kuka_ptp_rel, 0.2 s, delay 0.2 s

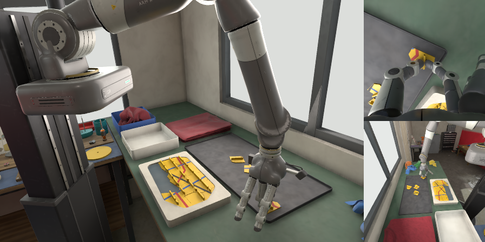R joints -6 70 -1 92 -2 20 121, 592 49 32, 0 0 -100, -55 -84 0, 1, tips 0 -13 176, 30 125 157, 0 11 179, -30 125 157. Torso joints 991. Base. Camera 470 -571 560, -20 91 -36, 98 18 -8

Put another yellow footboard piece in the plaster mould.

PTP_REL {A1 -0.06, A2 -0.55, A3 -0.03, A4 0.57, A5 0.07, A6 -0.04, A7 0.00}
GRIP(0.0)
SET_thumb({thumb_x 0.0, thumb_y 7.7, thumb_z -3.2})
SET_index({index_x 0.0, index_y -4.1, index_z 3.3})
SET_middle({middle_x 0.0, middle_y -10.8, middle_z -6.2})
SET_ring({ring_x 0.0, ring_y -4.1, ring_z 3.3})
